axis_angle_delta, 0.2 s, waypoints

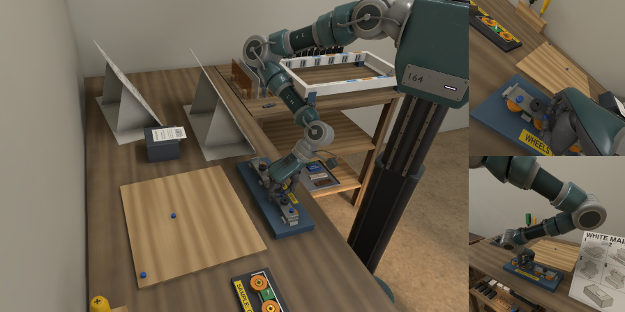R 284 -231 42, -1 0 -100, 87 -49 -1, 2, tips 18 35 106, 19 58 109, 6 45 62, -10 43 55, -22 43 50. Base. Camera 967 119 754, -63 -49 -60, -64 77 4

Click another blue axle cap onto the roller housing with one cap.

position: 0.0 0.0 0.2; gripper: 0.0; thumb: 0.0 0.3 -0.1; index: 0.0 -0.7 -0.4; middle: 0.0 0.0 0.0; ring: 0.0 0.0 0.1; little: 0.0 -0.1 0.0
base: 0.0 0.0 0.0
